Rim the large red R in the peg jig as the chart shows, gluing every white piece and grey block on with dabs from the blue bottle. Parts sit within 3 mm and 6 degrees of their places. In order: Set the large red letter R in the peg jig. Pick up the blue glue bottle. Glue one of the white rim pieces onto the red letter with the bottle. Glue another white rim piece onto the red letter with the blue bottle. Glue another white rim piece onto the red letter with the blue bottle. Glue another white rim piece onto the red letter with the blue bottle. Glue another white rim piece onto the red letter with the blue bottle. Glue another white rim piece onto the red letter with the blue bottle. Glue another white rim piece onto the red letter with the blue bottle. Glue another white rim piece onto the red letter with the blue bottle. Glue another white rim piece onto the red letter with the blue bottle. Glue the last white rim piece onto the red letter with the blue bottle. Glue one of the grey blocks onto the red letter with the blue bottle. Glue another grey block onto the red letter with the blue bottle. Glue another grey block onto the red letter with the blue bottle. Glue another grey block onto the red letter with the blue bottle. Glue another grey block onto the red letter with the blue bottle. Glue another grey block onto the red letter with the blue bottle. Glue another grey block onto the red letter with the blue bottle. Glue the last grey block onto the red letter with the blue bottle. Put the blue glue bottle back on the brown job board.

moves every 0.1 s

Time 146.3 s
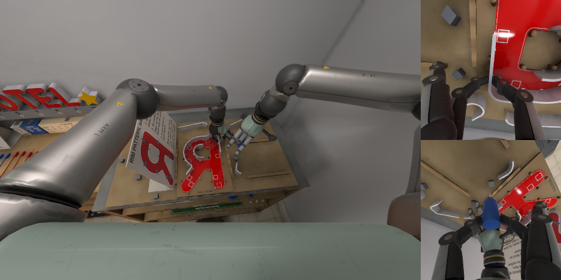C555 R537629343480597514441499420029t500477644i523584643m500523646r477577645e615545302 L513666363509600499401509490000t500509645i523413642m500491646r477413641e454560321 E500555

L499508499
L499504499
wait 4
Lt500496498m500505498
L499500499t500499500m500501500
Lt500501500m500499500
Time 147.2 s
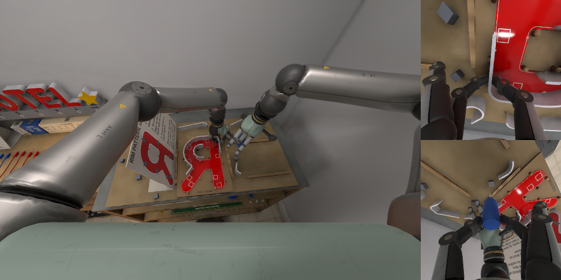C555 R537629343480597514441499420029t500477644i523584643m500523646r477577645e615545303 L513667364509600499401509490002t500510645i523413642m500490646r477413641e455562321 E500555

L499500498
Lt500501500m500499500
Lt500502500
Lt500505500m500496500
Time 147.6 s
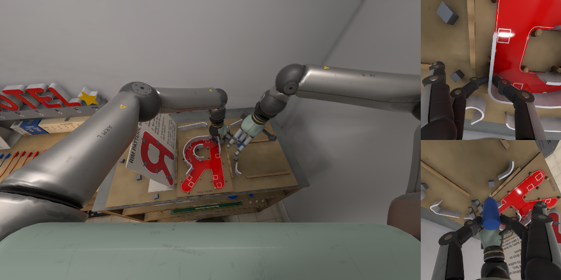C555 R537629343480597514441499420029t500477644i523584643m500523646r477577645e615545302 L513668363509600499401509490005t500511645i523413642m500489646r477413641e455562321 E500555

L498495499t500508500i500493495m500494500r500493495
L498483499i500489492r500492494
R496500498500499500500 L497472500500498500500i500489492r500492494e497481503
R486502496500495500500 L490467506500488500500t500502500i500491493r500491493
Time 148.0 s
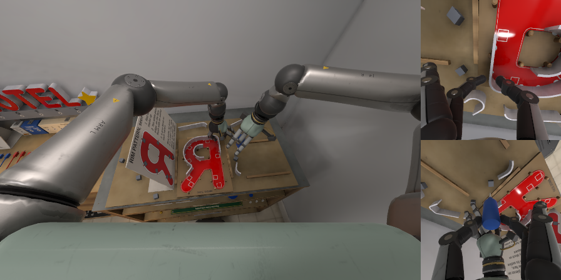C555 R536629343479597514442499419029t500477644i523584643m500523646r477577645e614545303 L513660364509600500401509487017t500518645i523403634m500484646r477406636e453558322 E500555

R474505493500491500500 L480470514500476499500i500494494r500491493
R459511490500487501500 L471484522499465498500i500496496
R450517488500484501500 L465499527499458498500i500497497
R463522491501488500500 L463507529499455498500
